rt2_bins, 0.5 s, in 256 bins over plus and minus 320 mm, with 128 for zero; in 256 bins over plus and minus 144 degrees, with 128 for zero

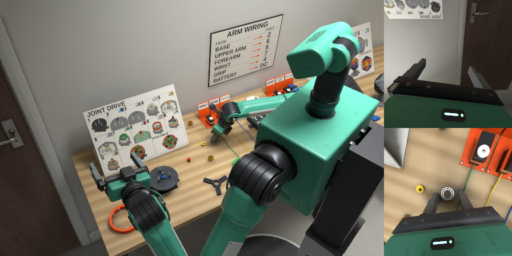R 543 -162 815, 32 5 -95, 17 -99 0, 50. L 402 468 1265, 97 -23 -7, 24 95 19, 110. Base. Camera -191 769 1996, 50 -52 -69, -72 -70 1

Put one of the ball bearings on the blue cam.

0 128 128 128 128 128 128 207 128 128 128 128 128 128 0 128 128 128
